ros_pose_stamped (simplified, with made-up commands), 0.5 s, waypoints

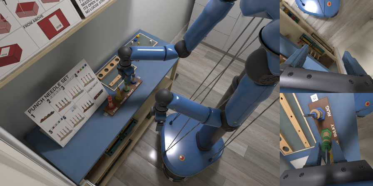R 534 -140 131, 0 0 -100, -74 67 0, 30. L 353 161 183, 0 0 -100, 0 100 0, 94. Base. Camera 472 628 1143, -2 -55 -84, -100 -1 3
right_pose: {position: {x: 0.5339, y: -0.1395, z: 0.1314}, orientation: {x: -0.405, y: 0.914, z: 0.002, w: 0.001}}
right_gripper: {position: 0.0303}
left_pose: {position: {x: 0.3534, y: 0.1612, z: 0.1826}, orientation: {x: 0.000, y: -1.000, z: 0.000, w: 0.000}}
left_gripper: {position: 0.0940}
base: {forward: 0.0000, left: 0.0000, turn_left: 0.000}

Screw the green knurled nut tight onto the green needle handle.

right_pose: {position: {x: 0.5335, y: -0.1397, z: 0.1313}, orientation: {x: -0.822, y: 0.569, z: 0.000, w: 0.003}}
left_pose: {position: {x: 0.3534, y: 0.1611, z: 0.1826}, orientation: {x: 0.000, y: -1.000, z: 0.000, w: 0.000}}
base: {forward: -0.0001, left: -0.0001, turn_left: 0.000}
